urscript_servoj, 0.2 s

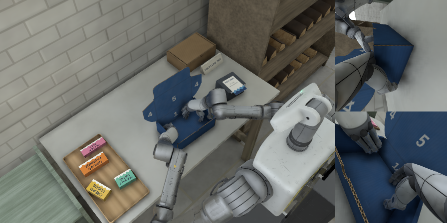R joints 26 23 -43 117 17 -84 34, 567 -62 819, 1 0 -100, 90 43 1, 55, tips 13 16 134, 24 86 135, 6 87 135, -11 88 131. L joints 18 41 -42 122 31 -44 -47, 595 121 832, 75 -4 -66, 4 100 -2, 24, tips 15 -31 134, 24 -71 135, 7 -71 135, -11 -72 131. Torso joints 706. Base. Camera -86 624 2173, 46 -37 -81, -67 -74 -4
servoj([0.4597, 0.4058, -0.7529, 2.0448, 0.2946, -1.4677, 0.5884]) # right
rq_move(120) # right
set_thumb([0.013, 0.016, 0.134]) # right
set_index([0.024, 0.086, 0.135]) # right
set_middle([0.006, 0.087, 0.135]) # right
set_ring([-0.011, 0.088, 0.131]) # right
servoj([0.3201, 0.7119, -0.7291, 2.1232, 0.5416, -0.7675, -0.8199]) # left
rq_move(196) # left
set_thumb([0.015, -0.031, 0.134]) # left
set_index([0.024, -0.071, 0.135]) # left
set_middle([0.007, -0.071, 0.135]) # left
set_ring([-0.011, -0.072, 0.131]) # left
set_torso([0.706])
set_base([0.000, 0.000, 0.0000])

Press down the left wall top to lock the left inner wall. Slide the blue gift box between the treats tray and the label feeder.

servoj([0.5193, 0.4051, -0.7125, 2.1265, 0.3467, -1.5916, 0.6075]) # right
rq_move(115) # right
set_thumb([0.013, 0.015, 0.134]) # right
set_index([0.024, 0.088, 0.136]) # right
set_middle([0.006, 0.089, 0.135]) # right
set_ring([-0.013, 0.094, 0.130]) # right
servoj([0.3380, 0.7290, -0.7185, 2.1619, 0.5571, -0.8054, -0.7928]) # left
rq_move(178) # left
set_thumb([0.014, -0.026, 0.134]) # left
set_index([0.024, -0.076, 0.135]) # left
set_middle([0.007, -0.076, 0.135]) # left
set_ring([-0.011, -0.077, 0.131]) # left
set_torso([0.705])
set_base([0.000, 0.000, 0.0001])
